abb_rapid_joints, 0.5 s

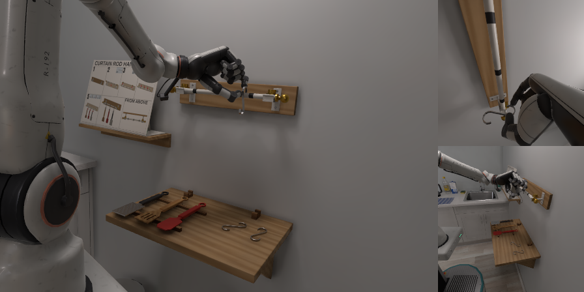R joints -32 0 114 98 -72 -85, 670 87 443, 52 -72 -47, 79 20 58, 10, tips 24 45 155, 25 89 157, 9 64 89, -14 61 79, -32 59 72. Torso joints 574. Base. Camera -42 -453 448, 73 65 -20, 67 -74 7
MoveAbsJ [-32.2,0.0,114.3,97.7,-72.5,-84.6], vmax, fine, tool0;
g_MoveTo 10.4;
Set_thumb [24.0,44.8,155.0];
Set_index [24.7,89.3,156.5];
Set_middle [9.0,63.7,89.2];
Set_ring [-14.1,61.4,79.3];
Set_little [-31.7,59.1,72.0];
Set_torso [574.2];
Set_base [0.0,0.0,0.0];

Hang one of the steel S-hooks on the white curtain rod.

MoveAbsJ [-32.3,4.4,109.5,99.0,-76.5,-84.0], vmax, fine, tool0;
g_MoveTo 0.0;
Set_thumb [26.0,56.8,149.0];
Set_index [26.7,78.3,151.5];
Set_middle [9.0,64.7,88.2];
Set_ring [-14.5,61.1,79.9];
Set_little [-31.2,59.1,71.9];
Set_base [-0.1,0.0,0.0];
